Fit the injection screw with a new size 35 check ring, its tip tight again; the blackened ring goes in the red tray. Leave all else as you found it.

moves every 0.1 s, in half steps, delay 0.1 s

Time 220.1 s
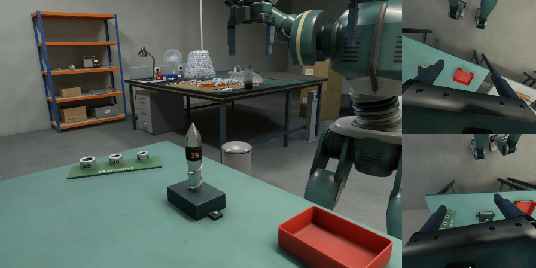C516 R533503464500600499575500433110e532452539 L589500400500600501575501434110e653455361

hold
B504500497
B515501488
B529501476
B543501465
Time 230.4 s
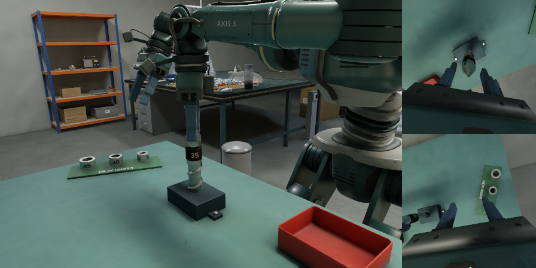C516 R456530439460587470440500580060e498482527 L494544395500600500507500600055e550493345

L500520500
hold
L500500500
hold
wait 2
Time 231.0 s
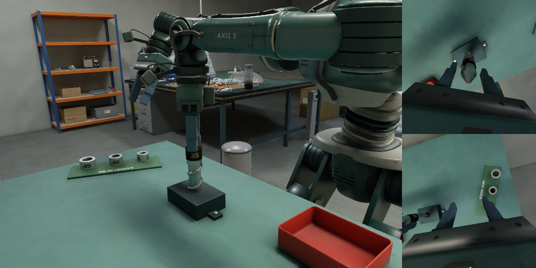C516 R456530439460587470440500580060e498482527 L494547395500600500507500600055e551496345

L500500500500500500460
L500500500500500500460
L500500500500500500460
L500500500500500500460
L500500500500500500464
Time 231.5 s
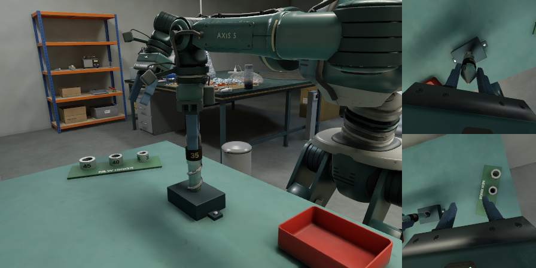C516 R456530439460587470440500580060e498482527 L494547395500600500507500600032e551496345

hold
L500500502500476500500
L500500500500434502500e500492498
L500498500500402502500
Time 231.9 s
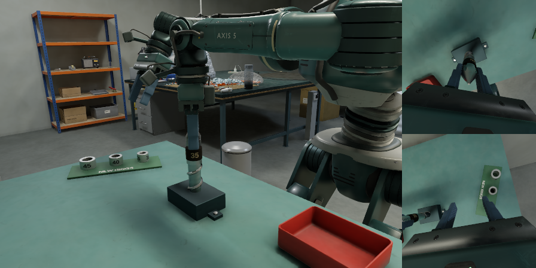C516 R456530439460587470440500580060e498482527 L494547395500600500494500600031e551496345

L500498500500390500500
L500498500500390500500
L500498500502392502500
L500498500502392502500e500498498
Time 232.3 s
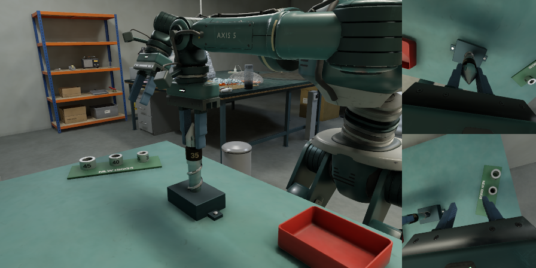C516 R456530439460587470440500580060e498482527 L494547395500600500425500566031e551496345

L500498500502392502500
L500498500502390502500
L500498500500390502500
L502496500500392502500e503498497
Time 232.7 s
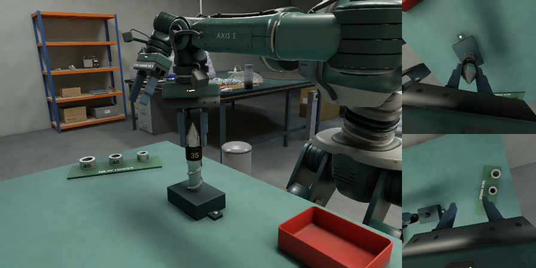C516 R456530439460587470440500580060e498482527 L494547395500600500400500491031e551496345

L502496500502392502500
L502496500500392502500
L502496500500392502500e503498497
L502496500500392502500
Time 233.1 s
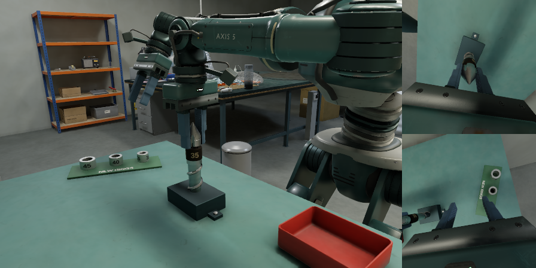C516 R455530439460587470440500580060e498482527 L494547395501600500437500422031e550497345

L502496500500392502500
L502496500500392502500
L502496500500392502500e503496497
L502494500500392502500
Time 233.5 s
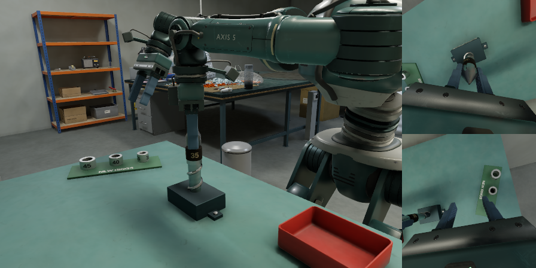C516 R455530439460587470440500580060e498482527 L494547395500600500512500401031e551498345

L502494500500392502500
L502494500500390502500
L502494502500390500500e500496500
L502494502500392502500
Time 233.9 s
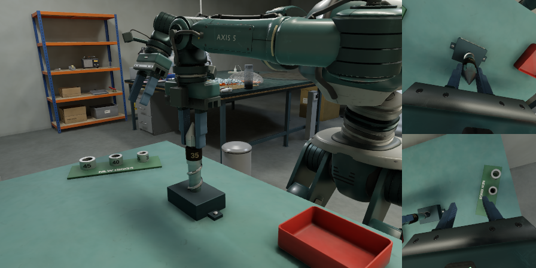C516 R455530439460587470440500580060e498482527 L494547394500600500581500441031e551498345

L502494502500392502500
L502494502500392502500
L502492502502392502500
L502492502502416502500e500496498
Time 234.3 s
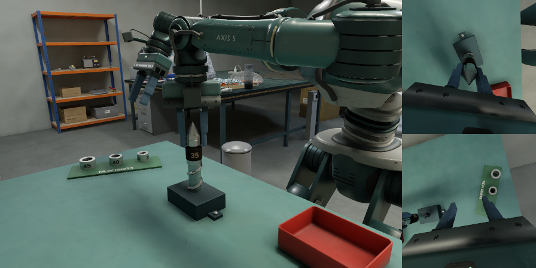C516 R455530439460587470440500580060e498482527 L494547394501600500599499517031e550499346

L502492502500458502500
hold
hold
L502494502500502502510
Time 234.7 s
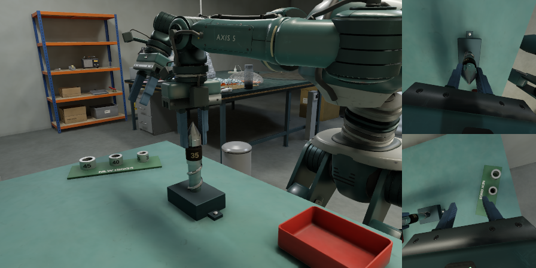C516 R455530439460587470440500580060e498482527 L494547394501600500590499544031e551498346

hold
hold
L498500498500500500500
L498500498500508500500
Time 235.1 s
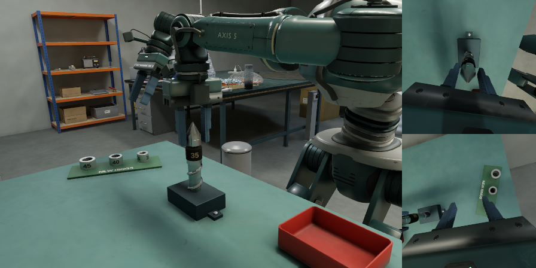C516 R456530439460587470440500580060e498482527 L494546395500600500590500544041e551498345

L500500500500544500500
L502500500500584500500
L500502500500604500500
L500502500498608498500
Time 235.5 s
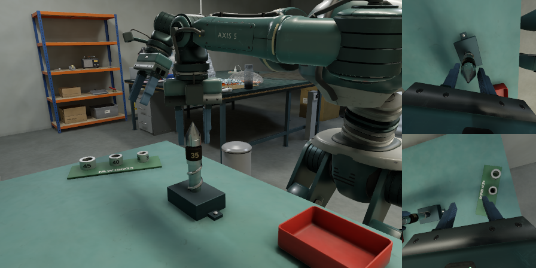C516 R456530439460587470440500580060e498482527 L494546395500600500600500504041e551498345

L500502500498610498500e497492503
L500500500500610500500
L500500500500608500500
L500500500500608500500
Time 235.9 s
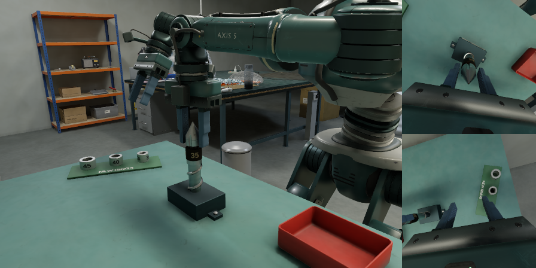C516 R456530439460587470440500580060e498482527 L494546395500600500571500430041e551497345

L500500500500608500500e500492498
L500500500500608500500
L500500500498608500500
L500500500498608498500
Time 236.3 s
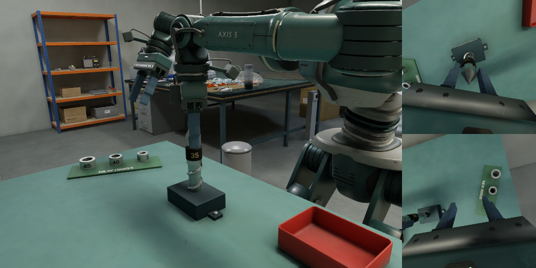C516 R456530439460587470440500580060e498482527 L494546395500600500499500400041e551497345

L500500500498608498500
L500500500500608500500e498494502
L500500500500608500500
L500500498500608500500
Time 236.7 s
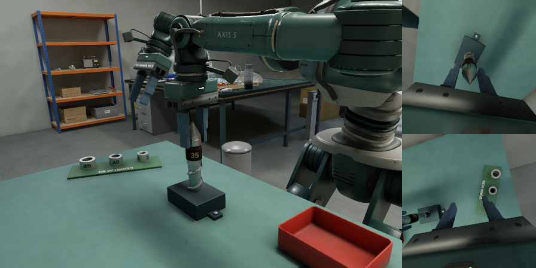C516 R456530439460587470440500580060e498482527 L494546395500600500428500431041e551496345

L500502500500610500500
L500500500498610500500e500496500
L500500500498608500500
L500500500500608500500
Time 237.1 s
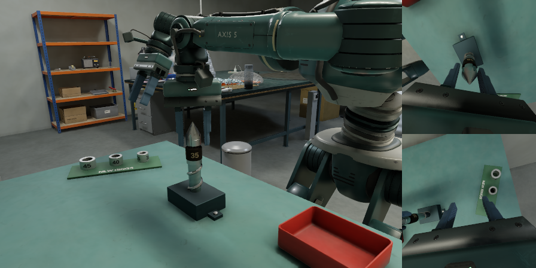C516 R456530439460587470440500580060e498482527 L494547394500600500400500505041e551496345

L500502500500608498500e500496500
L500502500498608500500
L500500502500608500500
L500500500500608500500
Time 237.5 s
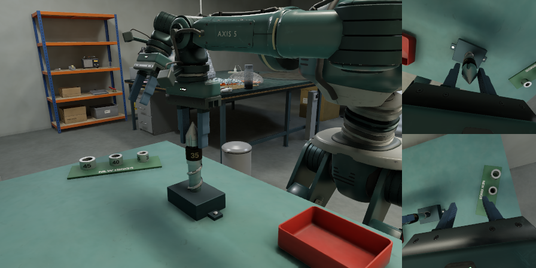C516 R456530439460587470440500580060e498482527 L494547395500600500434500575041e551495345

L500500498500608500500e498492500
L500500500498602500500
L500500500498564500500
L500500500500524500500
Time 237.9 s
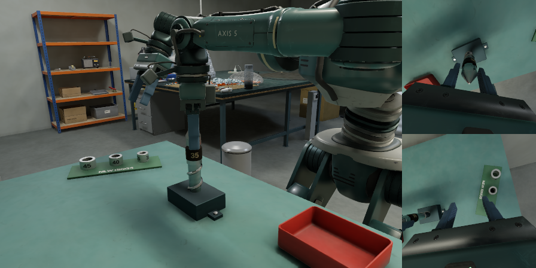C516 R456530439460587470440500580060e498482527 L494547395500600500503500600041e551495345

hold
hold
L500500500500498500460
hold
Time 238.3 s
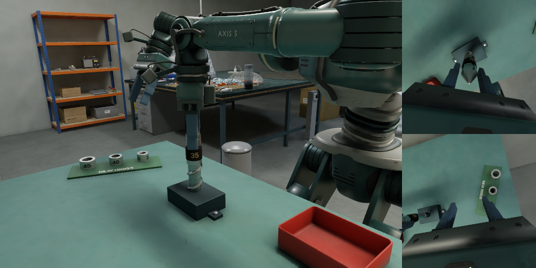C516 R456530439460587470440500580060e498482527 L494547394500600500507500600041e551495345

hold
L500500500
L500500500500492500500
L500498500500456500500
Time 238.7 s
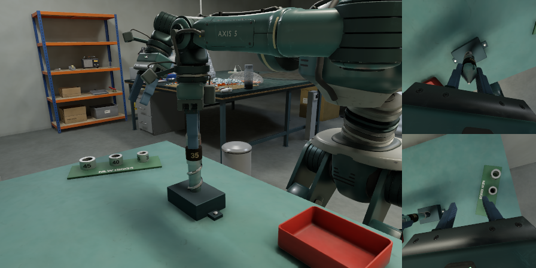C516 R456530439460587470440500580060e498482527 L494547395500600500506500600031e551495345

L500498500500416500500
L500498500500396500500
L500498500502392500500e498498502
L500498498502392500500
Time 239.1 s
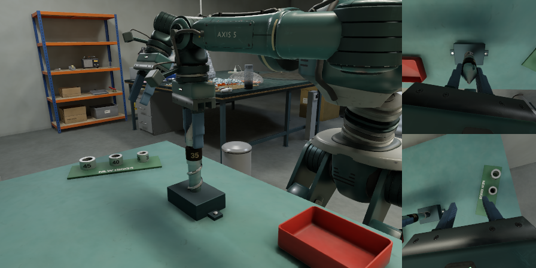C516 R456530439460587470440500580060e498482527 L494547395500600500448500585031e551496345

L500498498500392502500
L500498498500390502500
L500498498502390502500e500500498
L500496498502392502500
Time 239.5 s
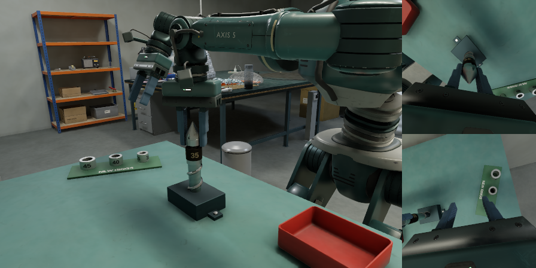C516 R455530439460587470440500580060e498482527 L494547395500600500402501521031e550496345

L502496498500392502500
L502496498500392502500e500496498
L503496497500392502500
L503496497500390502500
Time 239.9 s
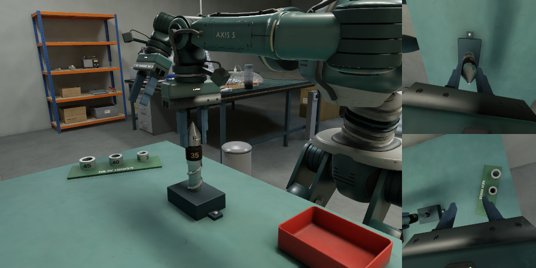C516 R455530439460587470440500580060e498482527 L494547395501600500412500453031e550496345

L504496499500390502500
L504496499500392502500e500496498
L504494499500392502500
L504494499500392500500
